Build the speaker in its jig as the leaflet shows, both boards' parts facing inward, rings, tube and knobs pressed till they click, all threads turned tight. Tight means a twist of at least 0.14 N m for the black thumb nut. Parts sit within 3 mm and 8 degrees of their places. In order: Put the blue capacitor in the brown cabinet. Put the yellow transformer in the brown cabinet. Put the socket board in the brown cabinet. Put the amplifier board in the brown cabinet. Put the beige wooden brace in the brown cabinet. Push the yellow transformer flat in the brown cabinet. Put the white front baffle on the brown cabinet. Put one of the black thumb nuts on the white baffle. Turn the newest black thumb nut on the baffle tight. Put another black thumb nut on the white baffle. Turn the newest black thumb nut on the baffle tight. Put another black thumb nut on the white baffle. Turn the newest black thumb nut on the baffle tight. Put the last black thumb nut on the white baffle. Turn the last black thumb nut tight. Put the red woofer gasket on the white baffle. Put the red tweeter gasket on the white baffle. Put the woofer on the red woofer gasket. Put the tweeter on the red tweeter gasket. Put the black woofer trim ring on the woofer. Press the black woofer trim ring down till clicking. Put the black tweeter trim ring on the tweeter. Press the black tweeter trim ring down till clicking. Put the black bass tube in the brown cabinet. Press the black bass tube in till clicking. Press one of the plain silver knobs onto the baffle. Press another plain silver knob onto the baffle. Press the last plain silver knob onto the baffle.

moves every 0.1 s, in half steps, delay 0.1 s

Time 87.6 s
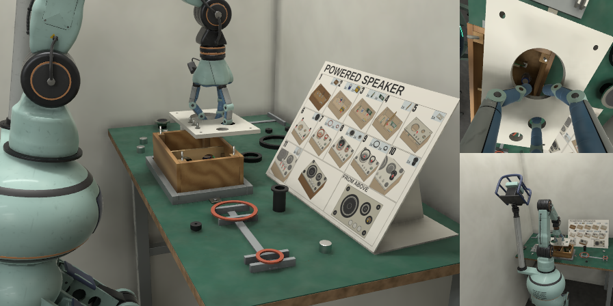C518 R488583570500600502599499511039t500482647i515512647m460523648e427459554

R457510438504502499500
R474512462
R490508484
hold
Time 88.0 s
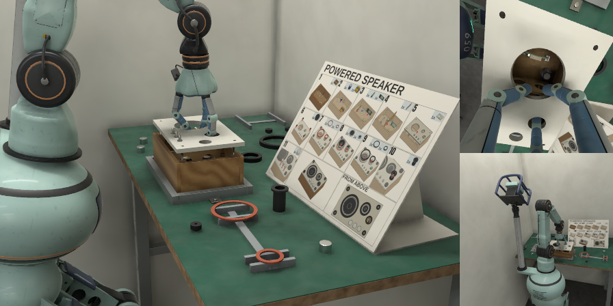C518 R481585561501600505600499510039t500482647i515512647m460523648e422458552

R500498500
hold
hold
hold
R500504500
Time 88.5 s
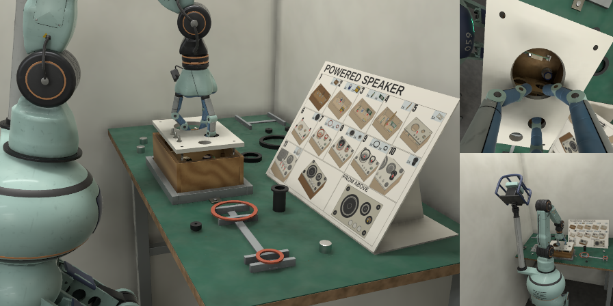C518 R481585561501600504600499510039t500482647i515512647m460523648e422458552

R500508500
R500510500
R500498500t500498500i502497500
Rt500497499i503495499
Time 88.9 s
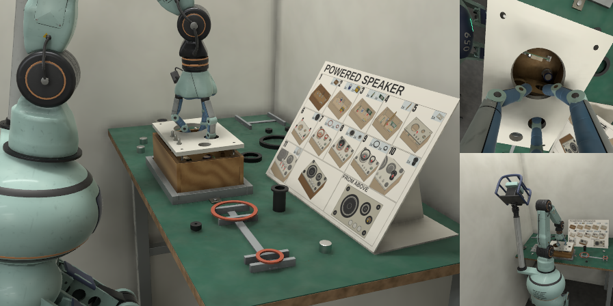C518 R481586561501600504600499510039t500482647i515512647m461523648e423458552

Rt500496499i504493500
Ri504496500
Rt500499499i502500500
Ri500506501
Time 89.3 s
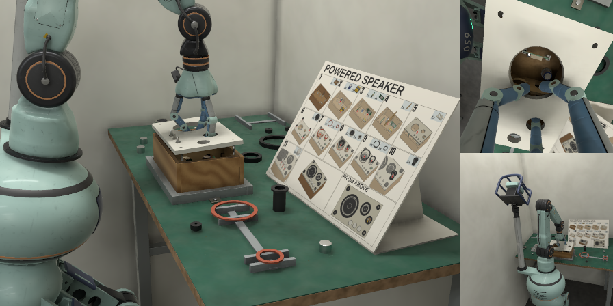C518 R482586561501600504600499509039t500479646i519504646m463520647e423458552

hold
R498500499
R499502502500498500500t500502503i496509501
R497502503t500503504i495513501
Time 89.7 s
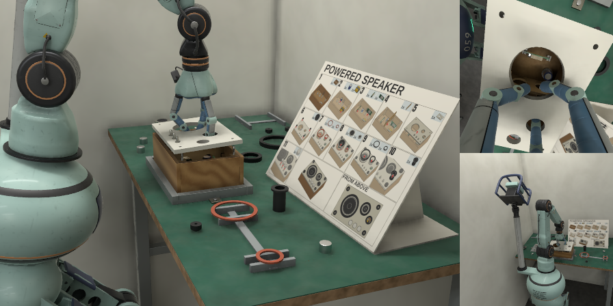C518 R481586561501600504600499509038t500480645i518505646m463520647e423458552

Rt500504504i494515501
R496498499i495514500
R497500497t500500501i496512499
R499500496t500496498i497508499
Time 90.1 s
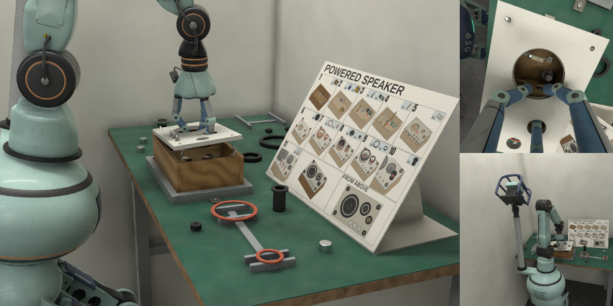C518 R480586561500600504599499510036t500485649i516513647m464522647e423458552

R504500495
R506500496
R503500497
R501500498
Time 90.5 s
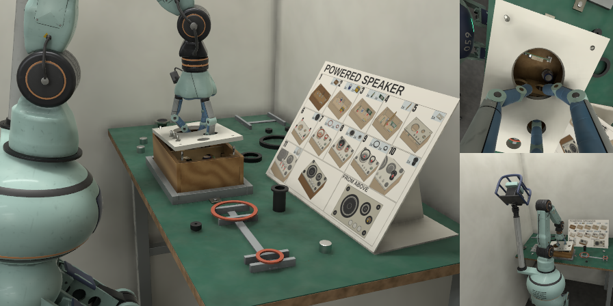C518 R481586561501600505599499511035t500483646i516511646m464521647e424458552

hold
R499500497
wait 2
R501500498
R501502498
R501508498
R501510498
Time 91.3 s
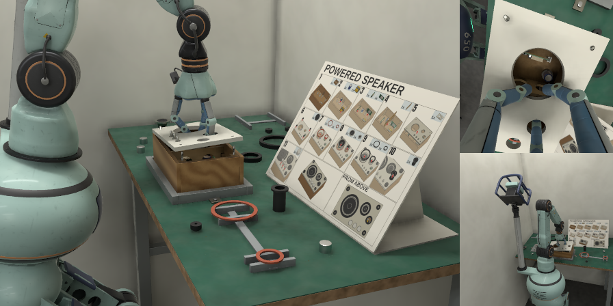C518 R481587561501600505599499511035t500483646i516511646m464521647e424459553

R501512498
R501512496
R501512496498502499500
R500494500500500500500t500495502i502496501
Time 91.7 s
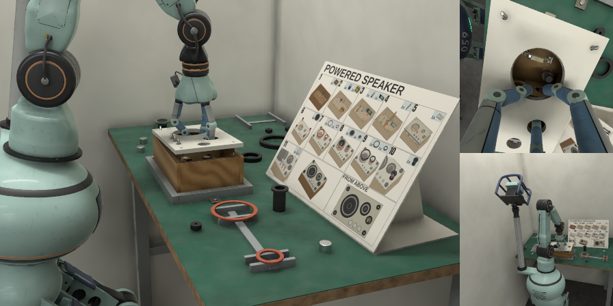C518 R481589561500600505599500510036t500484646i515512646m464521647e427459553

Rt500492503i503494501
R499496497t500490503i505493501
Rt500491502
Ri499501499
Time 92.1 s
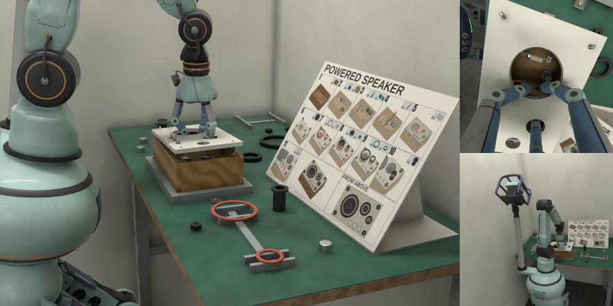C518 R481588561500600505600500510037t500480647i518506647m464519647e426459553

Rt500495501i498504499
R496502499
R497506497499500497500t500503499i498506500
R495510496497500497500t500505499i497509500
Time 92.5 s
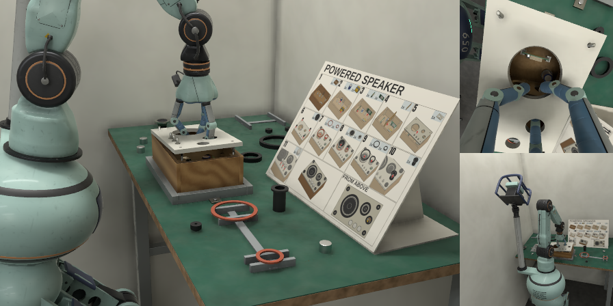C518 R481589561500600505600500509036t500480646i518506646m465518647e426459553

R494514498t500505500i495513501
R501498498500500500500t500503501i495514501
Rt500498503i495515502
R503500499t500494503
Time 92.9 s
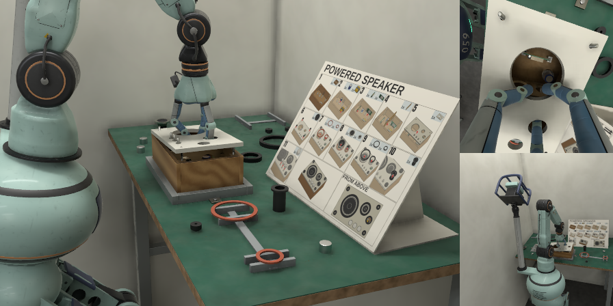C518 R481589561500600505600500509034t500485647i516511647m465521647e426459553

hold
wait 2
R505500497499500497500
R507502498497500497500
R504502499
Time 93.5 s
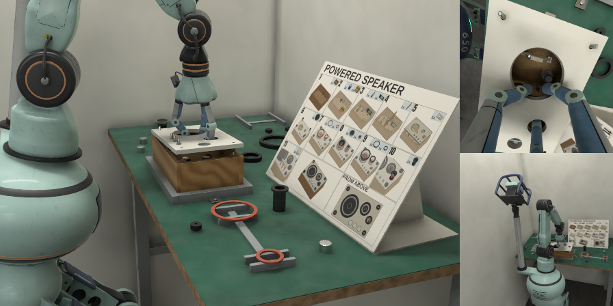C518 R481589561500600504599500510035t500483647i516511648m464521647e426459553

R502502501
R498502499t500496499i501498498
R497502495t500494498i504498497
R498502493t500492498i506498498
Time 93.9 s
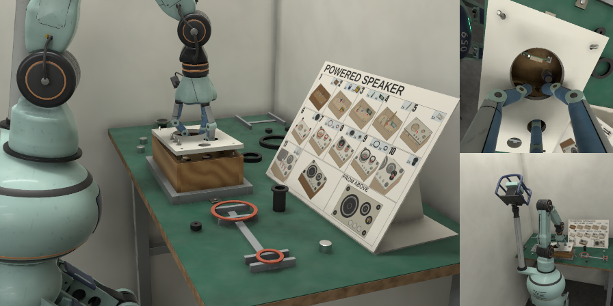C518 R481589561501600504600499510034t500482646i516508646m465520647e426459553

R500500494t500492499i506501498
R502500494t500491501i505505501
R503500497t500492504i504510504
R499500497
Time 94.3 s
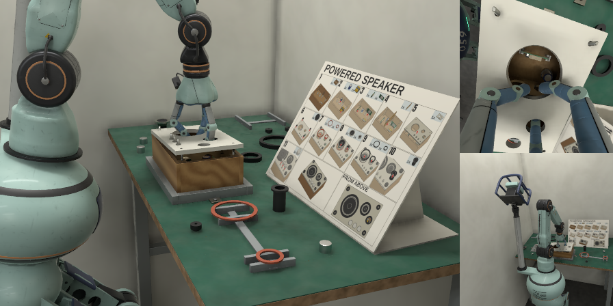C518 R482589561501600504600499509035t500479644i517504643m466517647e427459553

R496500499t500503504i498508504
Rt500504504i495512503
R498502499t500505504i493514503
Ri494515502
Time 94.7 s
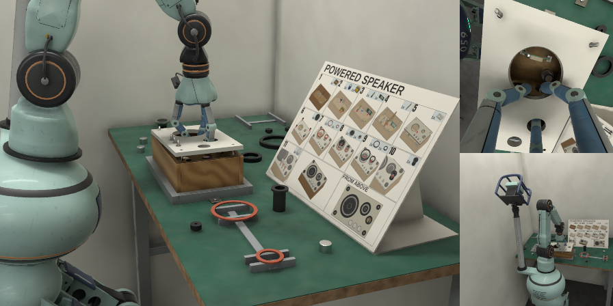C518 R481589561500600504600499509035t500483648i516509647m464521648e427459553

Rt500501500i494514500
Rt500497498i495513499
R505506497
R505510497497500497500t500494498i501498498
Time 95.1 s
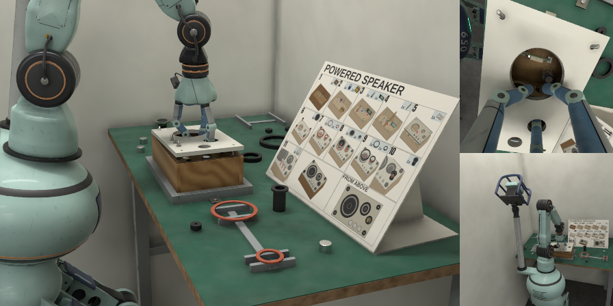C518 R481590561501600505599499510035t500485647i516511648m464521648e427459553

R503512499t500491498i501498497
R503510499t500489498i502499498
Rt500488501i504504501m511496497
Rt500488505i505507503m510498498
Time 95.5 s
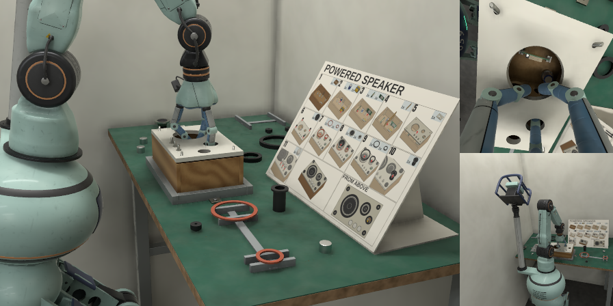C518 R482591561501600505599498510033t500481643i515503643m465518647e428460553

Rt500492507m509499498
Ri505502498m496502500
Rt500495505i509504498m482510499
Rt500495505i509504498m480510499
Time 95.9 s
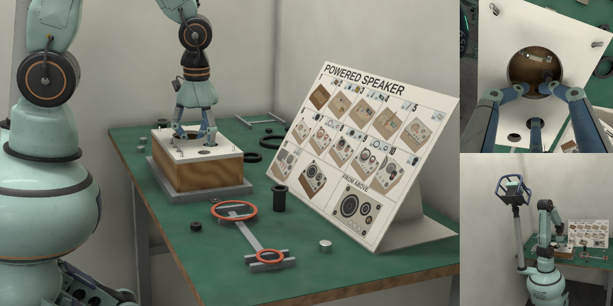C518 R482591561500600504600499510039t500477648i516503643m461520648e429460553

Rt500498502i509505498m480510498
Rt500501500i510507501m495502500
Rt500503495i506507502m505498500
R501506498501500498500t500501495i502505505m511494501
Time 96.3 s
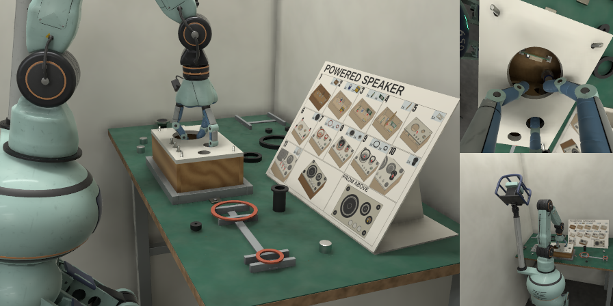C518 R482591561501600503599499510057t500477650i525507640m445528647e428459553

Rt500501497i495499503m506497500
Ri491498502m502499500
Rt500500501i490499502
Rt500500502i488500501
